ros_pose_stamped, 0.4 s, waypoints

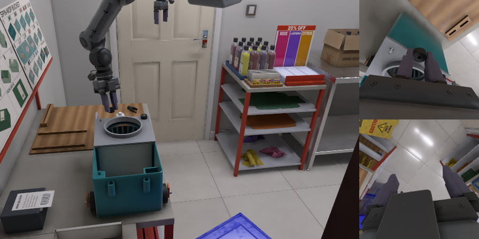R 502 -329 389, 0 0 -100, 0 -100 0, 94. L 199 544 210, -25 9 -97, -34 -94 0, 26. Base. Camera -586 1430 795, 41 -78 -48, -88 -48 4
right_pose: {position: {x: 0.5017, y: -0.3288, z: 0.3886}, orientation: {x: 1.000, y: -0.001, z: 0.000, w: 0.000}}
right_gripper: {position: 0.0940}
left_pose: {position: {x: 0.1989, y: 0.5439, z: 0.2098}, orientation: {x: -0.977, y: 0.170, z: 0.130, w: 0.022}}
left_gripper: {position: 0.0261}
base: {forward: 0.0000, left: 0.0000, turn_left: 0.000}

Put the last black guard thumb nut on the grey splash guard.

right_pose: {position: {x: 0.5016, y: -0.3288, z: 0.3886}, orientation: {x: 1.000, y: -0.001, z: 0.000, w: 0.000}}
left_pose: {position: {x: 0.1992, y: 0.5512, z: 0.2136}, orientation: {x: -0.990, y: 0.056, z: 0.132, w: 0.007}}
left_gripper: {position: 0.0149}
base: {forward: 0.0000, left: 0.0002, turn_left: 0.000}
